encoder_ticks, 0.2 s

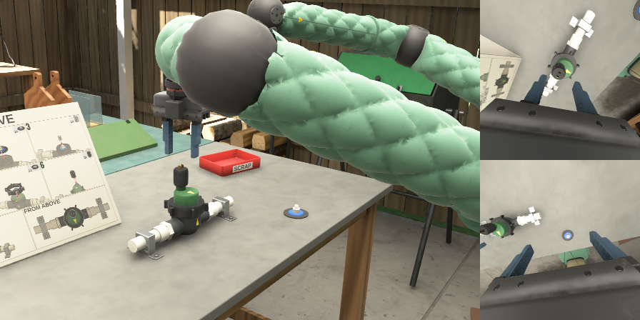R joints 109 21 -88 92 -72 98 -108, 755 57 267, 0 0 -100, 0 -100 0, 110. L joints -54 133 59 99 113 -84 -29, 790 301 192, 0 0 -100, -96 -29 0, 52. Torso joints 529. Camera 38 1082 511, 58 -76 -30, -79 -61 3
3292,2289,1047,3093,1229,3164,822,110,1439,3558,2722,3175,3329,1090,1717,52,529

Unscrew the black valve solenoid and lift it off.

3293,2290,1047,3094,1229,3164,823,110,1434,3559,2725,3172,3330,1096,1704,52,529
